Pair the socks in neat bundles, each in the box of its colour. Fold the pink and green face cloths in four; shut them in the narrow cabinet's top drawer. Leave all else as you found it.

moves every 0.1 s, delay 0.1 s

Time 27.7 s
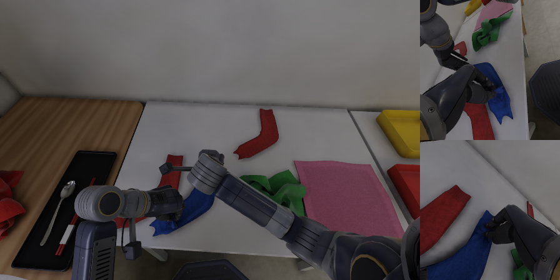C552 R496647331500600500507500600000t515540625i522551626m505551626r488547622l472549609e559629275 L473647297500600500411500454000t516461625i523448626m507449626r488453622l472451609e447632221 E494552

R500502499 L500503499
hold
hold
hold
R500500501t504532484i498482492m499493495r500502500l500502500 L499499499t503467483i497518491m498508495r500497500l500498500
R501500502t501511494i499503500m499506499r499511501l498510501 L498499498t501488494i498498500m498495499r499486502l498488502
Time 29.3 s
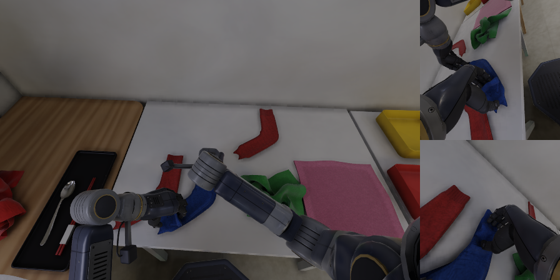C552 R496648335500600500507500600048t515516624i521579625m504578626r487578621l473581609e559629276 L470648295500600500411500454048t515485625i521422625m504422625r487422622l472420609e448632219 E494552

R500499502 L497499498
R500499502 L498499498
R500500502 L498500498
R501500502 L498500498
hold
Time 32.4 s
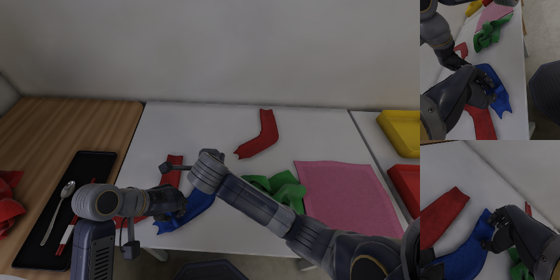C552 R496644330500600500507500600047t515516624i521578625m504578626r487578621l473581609e559629276 L473644296500600500411500454015t515467623i521437625m504436625r487435622l472433609e447633223 E494552

R500506499 L507506502
R500506499 L505506502i500499500
R500505500 L503505501
R500504499 L501504500
R500503499 L500503500
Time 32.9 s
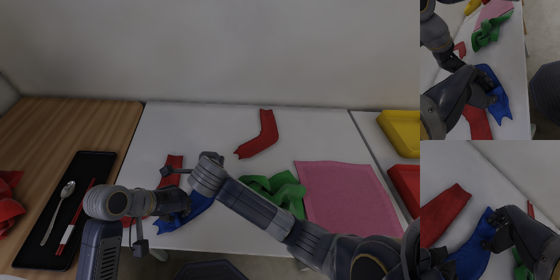C552 R496648330500600500507500600047t515516624i521578625m504578626r487578621l473581609e559630274 L476648298500600500411500454020t515471625i521436625m504435626r487435622l472433609e446632222 E494552

R501502499 L500502499
hold
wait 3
Rm499500499 Lm499500499
Rt500499500i500501500m499502499r500502500l500501500 Lt500501499i500499500m499499499
R500500500t500490500i500511500m499512500r500510500l500510500 Lt501511499i500489500m499490499r500491500l500491500
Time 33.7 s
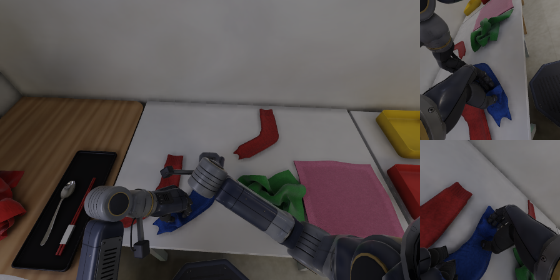C552 R496649330500600500507500600047t515516624i521578625m504578625r487578621l473581609e559630273 L476649298500600500411500454020t515471625i521436625m504436625r487435622l472433609e446632221 E494552

R500500502t500482500i499522499m500523499r500517500l500514498 L498500499t501520499i500478499m500483500r500483500l500483500
R500500502t500482500i499524498m500525499r500516500l500512497 L497500498t500518500i500475499m501483501r500484500l500484500
R500500502t500487500i499519497m501515499r500510500l500508497 L498500498i500480498m501489501r500489500l501490500
R500499502t500493499i500510498m501504500 L498500498i500491499m501493500
R501499502i501498501m501500501 L498500498i500503500
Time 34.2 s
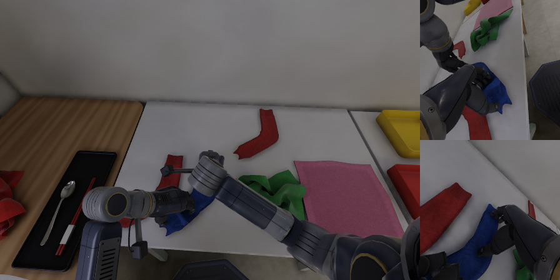C552 R496649332500600500507500600094t515495625i520606623m504603624r487597622l473597606e559630273 L475649297500600500411500454063t515490624i521408624m504417625r487416622l472414610e446632221 E494552

R501500502t500504501i501491503m500497501r500497500l500498501 L498500498i500508501m500497500
R501500503t500511502i500487503m500496501 L497499498i500507501
R500499503t500516502i500489502m500495500 L497499498i500504501
R500499502 L498500498
R500500502i500496500m500498500r500499500l500499501 L498500498m500501500
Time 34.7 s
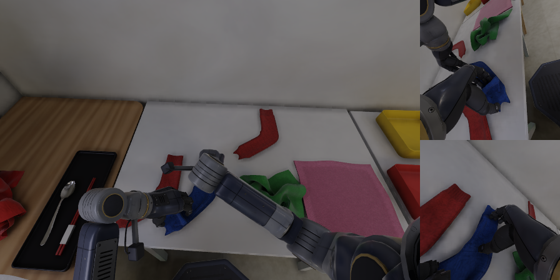C552 R496648333500600500507500600075t515506626i521594626m504598625r487595622l472596607e559629275 L473649296500600500411500454062t515491624i521415625m504413625r487415622l473414610e447632220 E494552

R501500502t500501499r500498500l500498501 L497500498m500502500
R501500502t500497499i500500499r500497500l500498501 L497500498
R500500502t500496499r500497500l500498501 L498500498m500503500
R500500502m500499500r500496500l500497501 L498500498
R500500502t500498500 L497500497
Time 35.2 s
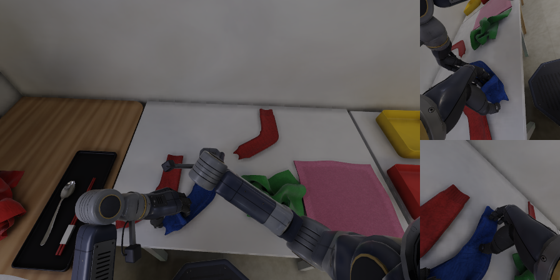C552 R497649335500600500507500600074t515505625i521592626m504596625r487591622l472593608e559629276 L472649296500600500411500454061t515491624i521415625m504415625r487415622l473414610e447632219 E494552

Rl500498501
Rt500499500 Lm499502500
hold
Rt500499500 Li500501500
Lt500498500i500502500m500503500r500502500
R500495500t501510500i500495500m500497500 L500497500t500489500i500510500m501510500r500510500l500508500
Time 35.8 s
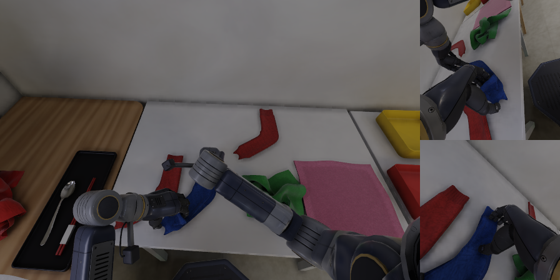C552 R497649335500600500507500600075t515503625i521592626m504595625r487589622l472590609e559629276 L471649295500600500411500454060t515491624i521416625m503416625r487415622l473414610e447631219 E494552

R500489500t501523499i500488501m500494500 L501494500t500494500i500503500m501501500r500506500l500506500
R500485501t502535495i500482500m500490500r500499500 L502492500t500499500i500501500m500501500r500501500
R501483502t502532492i500481498m500487499r500494500l500495500e500493516 L502491500500498500500t500497500i500505500m500505500r500505500l500502499
R501485508t502527490i500479495m500482498r500486500l500487500 L503493499500496500500i500505500m500505500
R500489516t498485503i500499500m500496500r500487500l500486500 L504496499500494500500i500505500m500505500l500503500
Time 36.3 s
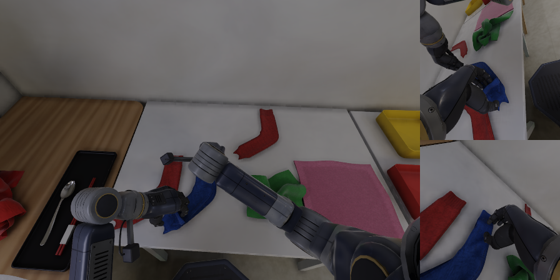C552 R497642337500600500507500600021t517540620i521570625m504581625r487585622l473586610e559627281 L472645296500600500412500452045t515484624i521423625m504424625r487424622l473421609e447632221 E494552

R500493522m500497501r500496500l500497500 L504498499500492500500t500496500i500503500m500503500l500503500
R501495527t498479506i500507502m500499501r500495500l500496500 L504498499501492500500t501490499i500506499m500503499
R502496522i500502500m500495500r500497500l500498500 L503499499501494500500t500501500i500501500m500501500l500501500
R501498510 Lt500501500l500501500
Rt500499500
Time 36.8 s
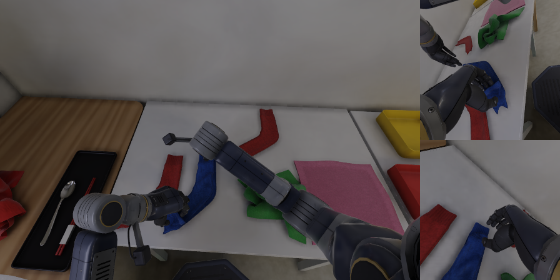C552 R497639348500600500507500600035t515522624i521572625m504573625r487573622l472575609e559622289 L474644295500600500419500442034t515478624i521429625m504428625r487427622l473424609e447631217 E494552

hold
Lt500496500i500505500m500505500r500506500l500505500
L501500500
L502500501i500505500m500505500r500506499l500505500
Lt500497500i500505500m500505500r500506499l500505500
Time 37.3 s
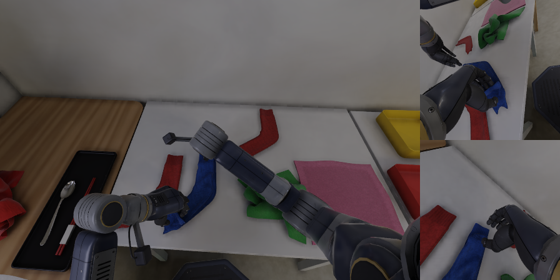C552 R497639348500600500507500600036t515522624i521572625m504572625r487573622l472575609e559622289 L474644296500600500419500442029t515476624i521432625m504432625r487432622l473429609e447631217 E494552

L502499500t500497500i500505500m500505500r500506500l500505500
L502499500t500497500i500505500m500505500l500505500
L502500501t500497500i500505500m500505500r500505500l500505500
L502500501t500496500i500505500m500505500r500506500l500505500
L502500500t500496500i500506500m500505500r500505500l500505500
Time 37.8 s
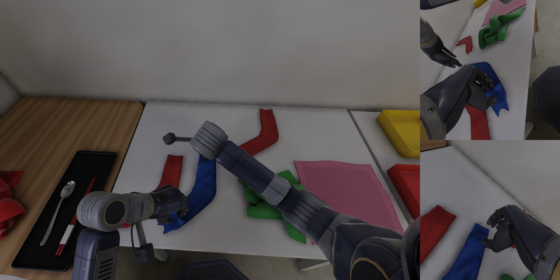C552 R497639348500600500507500600036t515522624i521572625m504572625r487573622l472575609e559622289 L475644296500600500419500442018t515472624i521439626m504439625r487440622l472437609e446631218 E494552

L502500500t500496500i500506500m500505500r500505500l500505500
L502500500t500496500i500506500m500505500r500506500l500505500
L502499501t500496501i500506500m500505500r500506500l500505500
L502499501t500496500i500506499m500506500r500506500l500505500
L502500500t500495500i500506498m500506500r500505500l500505500
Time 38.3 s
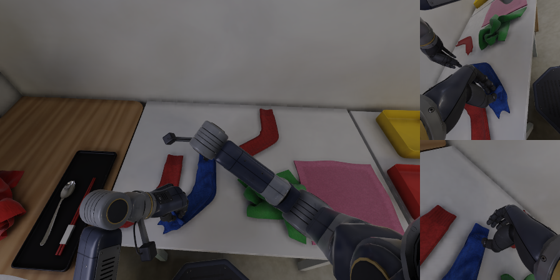C552 R497639348500600500507500600036t515522624i521572625m504572625r487573622l472575609e559622289 L476644297500600500419500442003t515466625i521448626m504447626r487449622l472445609e446632219 E494552

L502500500t499494500m500506500l501505500
Lt500494500
Lt500492499
Lt500491499l500501500
Lt501486496i499504499m501504498
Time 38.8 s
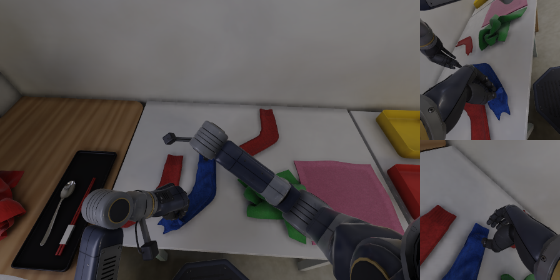C552 R497639348500600500507500600036t515522624i521572625m504572625r487573622l472575609e559622289 L477644297500600500419500442000t515463626i521450625m504452627r487454622l473451609e446632219 E494552

R500499500 Lt501484494i499506498m501504497r500499500l499499500
R500499502 L499500499t501495496i500498499m500496498r500492500l498492501
R501499504 L498500498t500511499i500487501m499485499r499482501l498482501
R501500506 L497499498500499500500t499520500i501479500m500478499r499474501l500480500
R501500508 L497499497t500519501i500483500r501482500l502484499
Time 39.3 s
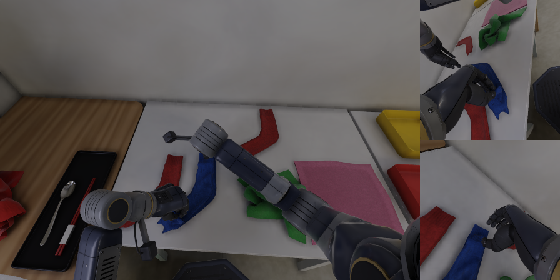C552 R497639350500600500507500600036t515521624i521572625m504572625r487573622l472575609e558621290 L476644297500600500419500442007t515464624i521442626m504442626r486441623l470439610e446632219 E494552

R501499509 L497500497i500490499r501492499
R501499509 L497501497500499500500t500504500r501498499l501495499
R501499509500500500500 L498501498m500499500
R501499508 L498500498
R501500508 L498500498500499500500
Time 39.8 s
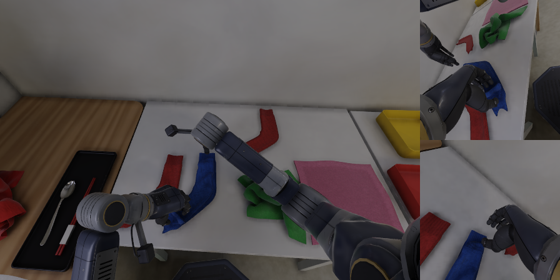C552 R498639355500600500507500600036t515521624i521572625m504572625r487573622l472575609e558620292 L474645296500600500420500440036t515479624i521428625m504428625r487427622l472426609e446631217 E494552

R501499509 L499501498
R501499509 L500502499
R501500508 L500504499
R501500508 L499505499
R501499508 L499506498
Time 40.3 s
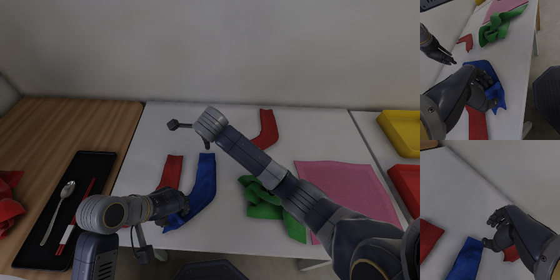C552 R498639360500600500507500600036t515521624i521572625m504572625r487573622l472575609e558618295 L474646296500600500420500440036t515479624i521428625m504428625r487427622l472425609e447631216 E494552

R501499507 L500507498
R501499506 L500506499
R501499504 L500504499
R500500502 L500503499
R500500501
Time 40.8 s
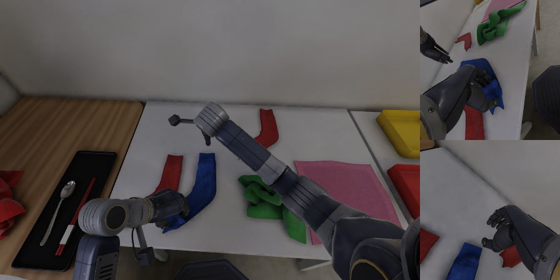C552 R499639364500600500507500600036t515521624i521572625m504572625r487573622l472575609e558617296 L474649296500600500420500440036t515479624i521428625m504428625r487427622l472425609e447630213 E494552

R500499500 L500502499
hold
Lm500499501
Lt500495500i500504500m500504500r500505500l500506500
L501502500
L502502500t500495500m500504500r500505500l500505500
L501502500t500496500i500504500m500504500r500506500l500505500
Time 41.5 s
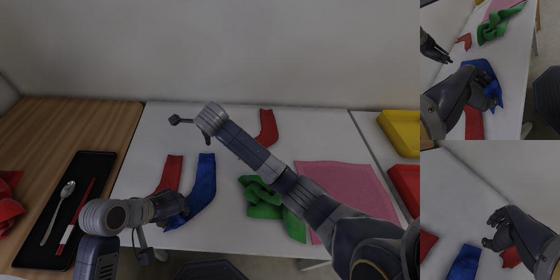C552 R499639364500600500507500600036t515521624i521572625m504572625r487573622l472575609e557617297 L474649296500600501420501440029t515475624i521431625m504431625r487431622l472430609e447630213 E494552

L501502500t500496500l500505500
L502502500t500496500i500503500m500504500r500506500l500505500
L502502500t500496500i500503500r500506500l500505500
L501502500t500496500i500503501m500503501r500506500l500505500
L501502500t500496500i500503501m500503501r500506500l500505500
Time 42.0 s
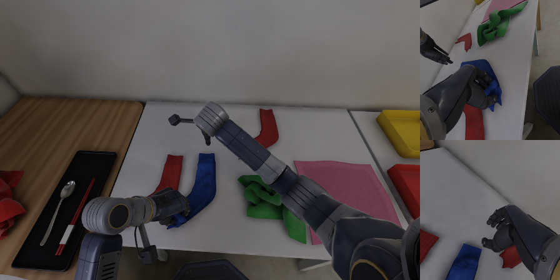C552 R499639364500600500507500600036t515521624i521572625m504572625r487573622l472575609e557617297 L475649297500600501420501440018t515470624i521436625m504437624r487439622l472437609e446630214 E494552

L502502500t500496500i500504500m500504500r500506500l501505500
L502502500t500496500i500505500m500505500r500506500l501505500
L501502500t500495500i500505500m500504500r500506500l500505500
L501502500t500495500i500505500m500504500r500506499l500505500
L501502500t500495500i500505500m500504500l500505500
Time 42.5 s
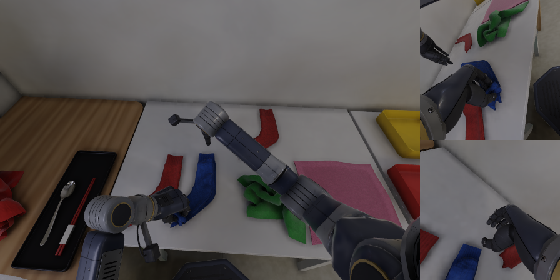C552 R499639364500600500507500600036t515521624i521572625m504572625r487573622l472575609e557617296 L476649297500600501420501440007t515464625i521442626m504443625r487448622l472445609e446630215 E494552

L501502500t500494500i500506500m500504501l500504500
Lt500492499i500506499m500504500
L500503499t500496499i500507499m500505500
Li500503499m500506499
Lm500504499
Lt502481494i499508497m500503498
